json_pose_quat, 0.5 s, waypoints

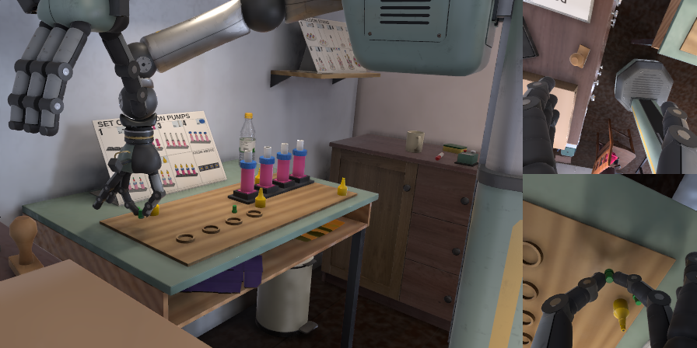R 588 1 50, 0 0 -100, 97 23 0, 7, tips 0 -13 144, 23 93 137, 0 11 146, -23 91 138. L 333 354 323, 0 0 -100, 0 -100 0, 126, tips 0 76 145, 23 -74 147, 0 -74 147, -23 -74 147. Base. Camera -74 724 398, 44 -86 -26, -88 -47 5
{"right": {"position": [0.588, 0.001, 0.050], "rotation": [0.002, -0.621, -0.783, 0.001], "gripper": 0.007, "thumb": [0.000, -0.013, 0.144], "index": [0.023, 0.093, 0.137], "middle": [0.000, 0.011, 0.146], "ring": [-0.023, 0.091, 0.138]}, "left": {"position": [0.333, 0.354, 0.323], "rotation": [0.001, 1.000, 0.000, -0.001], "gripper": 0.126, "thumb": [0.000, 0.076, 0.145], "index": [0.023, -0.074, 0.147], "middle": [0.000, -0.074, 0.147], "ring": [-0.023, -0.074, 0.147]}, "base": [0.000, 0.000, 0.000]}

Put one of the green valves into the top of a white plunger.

{"right": {"position": [0.555, -0.121, 0.142], "rotation": [0.003, -0.624, -0.781, 0.002], "gripper": 0.000, "thumb": [0.000, -0.012, 0.144], "middle": [0.000, 0.007, 0.144]}, "left": {"rotation": [0.000, 1.000, 0.000, -0.001]}}
